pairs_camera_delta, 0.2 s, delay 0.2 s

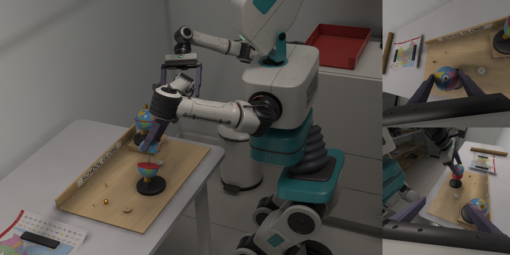R -44 -130 2224, -5 95 -30, -97 3 24, 128. L -150 64 2025, -48 83 27, 28 -15 95, 77. Base. Camera 2018, -8 -85 -52

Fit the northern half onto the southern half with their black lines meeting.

R: position x=+0 y=+0 z=+0 | L: position x=-1 y=+10 z=+2 grip=-10 | base forward=+0 left=+0 turn_left=+0.0
